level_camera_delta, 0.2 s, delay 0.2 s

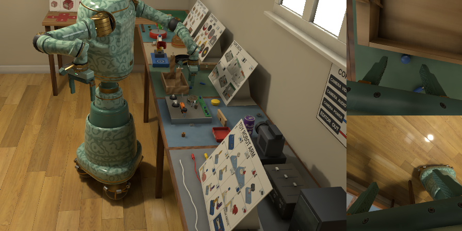R -361 734 1435, 1 100 0, -85 0 53, 110. L 166 934 2077, 0 100 1, -14 -1 99, 66. Base. Camera 982, 3 50 87, 100 -6 0

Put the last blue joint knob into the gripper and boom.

L499517502500500500480 B500500500
